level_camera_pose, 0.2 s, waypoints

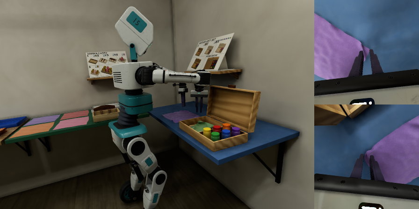R 310 378 1252, -2 100 4, -94 -3 35, 20. L 221 378 1468, 1 100 -3, 42 2 91, 20. Base. Camera 1234, -2 23 97, 100 8 0
R577595563498600504406497535020 L555595617501600497542502591020 B500500500

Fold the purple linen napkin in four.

R575593562499600502404498528026 L553593616502600497548501588028
